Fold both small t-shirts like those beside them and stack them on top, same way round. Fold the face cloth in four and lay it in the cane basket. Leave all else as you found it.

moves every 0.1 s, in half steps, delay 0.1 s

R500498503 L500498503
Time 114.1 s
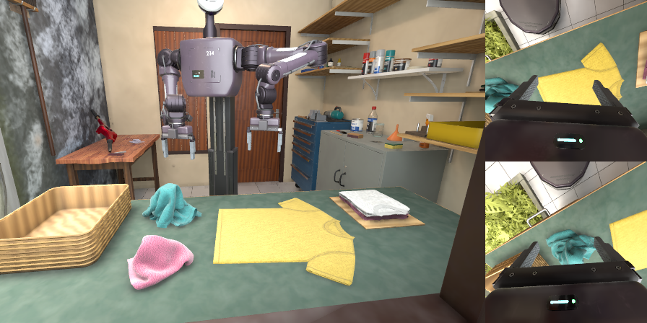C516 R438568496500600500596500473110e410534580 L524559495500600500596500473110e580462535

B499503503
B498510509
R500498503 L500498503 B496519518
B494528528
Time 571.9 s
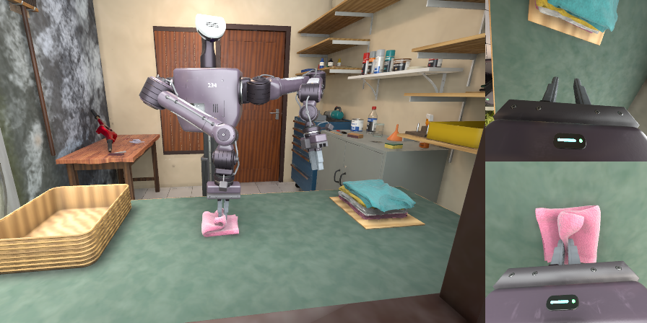C516 R486609445495600500401495487007e429503470 L575574477517596477528473408030e588488560

R503498503499500499539
R503500503
R500500503500500497532
R500500503
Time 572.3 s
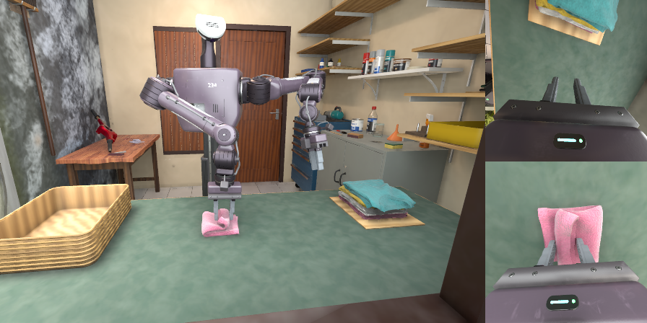C516 R486609445496600499401496487056e428504470 L575574477517596477528473408030e588488560

R503498503500500497516
hold
R503500503500500497513
R503500503
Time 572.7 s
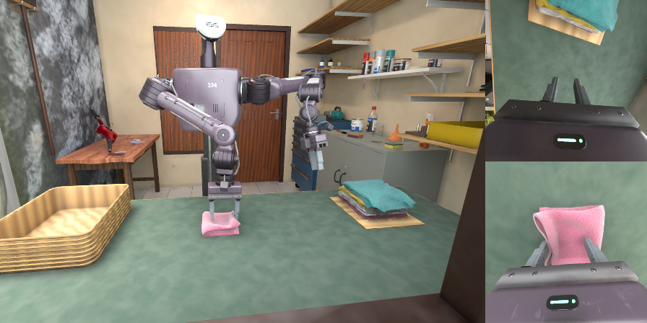C516 R487609445498600500401498487085e428504470 L575574477517596477528473408030e588488560

R503500503500500497513
hold
R500500503
R500498503
R500498503
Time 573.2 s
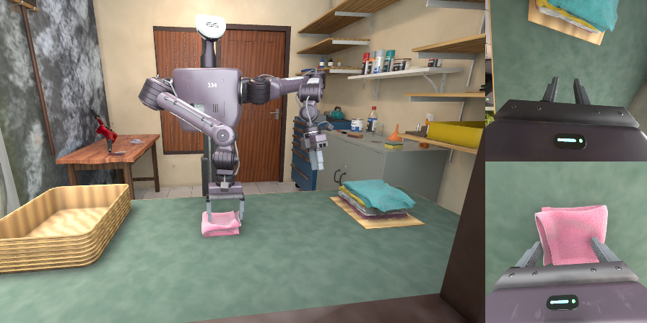C516 R488610445499600500401499487098e428504470 L575574477517596477528473408030e588488560

hold
hold
R500492503
R501484504
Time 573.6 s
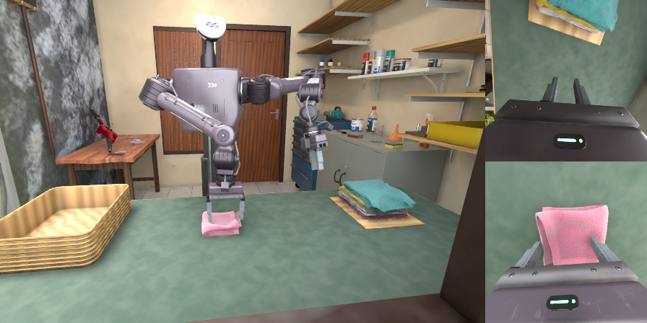C516 R488609445499600500401499487098e428504470 L575574477517596477528473408030e588488560

R501472504
R499464501500500497490
R489460499
R477460499500500494474
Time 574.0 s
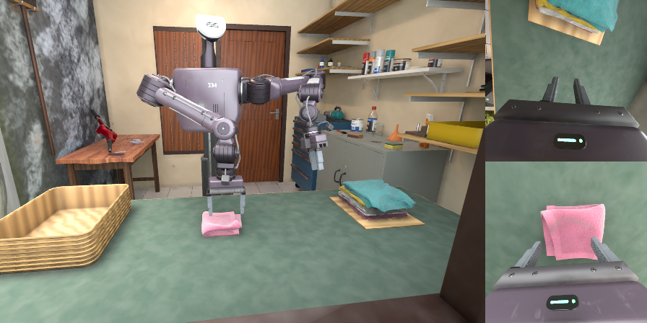C516 R488602445500600500401500487095e425500469 L575574478517596477528473408030e588488560

R466468498502500493500
R458476498502500493475
R455488498500500492500
R455498495500500492488
